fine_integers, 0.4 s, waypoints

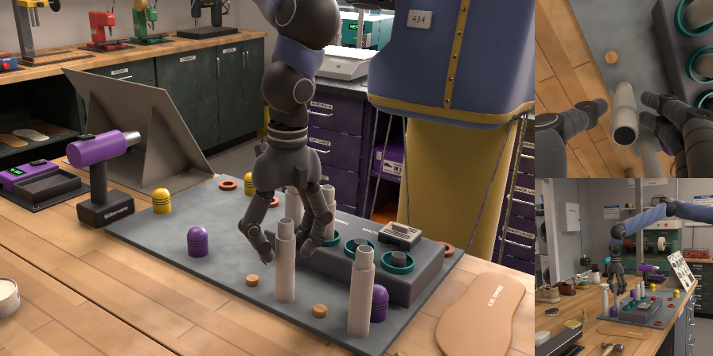R 861 48 993, 0 0 -100, -91 42 0, 42, tips 0 -33 176, 15 31 178, -15 32 178. Base. Camera 1459 473 1428, -73 -56 -39, -61 79 0
86054,4816,99325,16976,-26423,45,4180,0,-3281,17640,1517,3128,17778,-1517,3169,17833,0,0,0

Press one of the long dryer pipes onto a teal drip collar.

86055,4866,96491,16989,-26461,56,4197,0,-3297,17647,1517,3087,17784,-1517,3207,17775,-2,-3,0
